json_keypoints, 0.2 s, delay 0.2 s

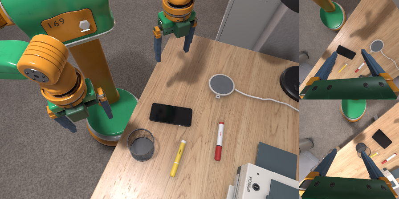R 403 -27 230, 0 0 -100, 0 100 0, 80. L 284 246 222, 0 0 -100, 0 100 0, 80. Camera 625 46 672, -44 16 -88, 38 92 -3
{"right": {"points": [403.2, -27.1, 349.7, 402.9, -77.3, 229.8, 403.0, 22.7, 229.6]}, "left": {"points": [284.4, 246.7, 342.4, 284.2, 296.4, 222.3, 284.3, 196.4, 222.5]}}

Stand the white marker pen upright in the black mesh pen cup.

{"right": {"points": [403.5, -27.2, 313.0, 403.2, -77.3, 193.1, 403.3, 22.7, 193.0]}, "left": {"points": [283.6, 246.7, 305.2, 283.4, 296.6, 185.1, 283.6, 196.6, 185.2]}}
